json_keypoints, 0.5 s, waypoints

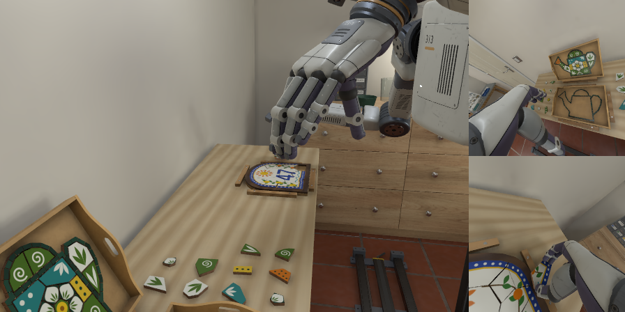R 358 -634 849, 1 0 -100, 30 -95 0, 49, tips 15 15 124, 24 77 125, 6 80 125, -10 43 56, -22 42 51. L 459 338 1203, 0 0 -100, -92 -39 0, 96, tips 15 12 123, 21 -106 124, 4 -106 125, -13 -107 122, -28 -104 102. Base. Camera 577 781 1338, -3 -94 -33, -100 4 -3
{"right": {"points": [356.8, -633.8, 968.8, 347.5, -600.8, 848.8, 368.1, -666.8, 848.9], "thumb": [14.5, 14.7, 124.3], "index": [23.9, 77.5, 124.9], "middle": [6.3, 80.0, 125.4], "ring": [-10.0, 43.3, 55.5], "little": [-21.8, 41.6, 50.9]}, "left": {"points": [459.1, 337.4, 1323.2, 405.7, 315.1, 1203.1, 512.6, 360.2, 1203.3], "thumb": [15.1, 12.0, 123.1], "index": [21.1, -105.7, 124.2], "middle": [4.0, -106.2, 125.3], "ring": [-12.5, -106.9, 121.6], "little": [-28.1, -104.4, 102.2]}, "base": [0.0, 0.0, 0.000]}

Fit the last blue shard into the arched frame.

{"right": {"points": [294.4, -551.6, 962.5, 301.7, -525.6, 842.5, 288.5, -577.8, 842.5], "thumb": [16.4, 30.8, 121.8], "index": [23.2, 71.5, 124.3], "middle": [6.2, 71.2, 123.6], "ring": [-10.2, 43.6, 55.3], "little": [-21.4, 41.6, 50.9]}, "left": {"points": [459.3, 337.0, 1323.1, 406.0, 314.7, 1203.0, 512.9, 359.8, 1203.2]}, "base": [0.0, 0.2, 0.000]}
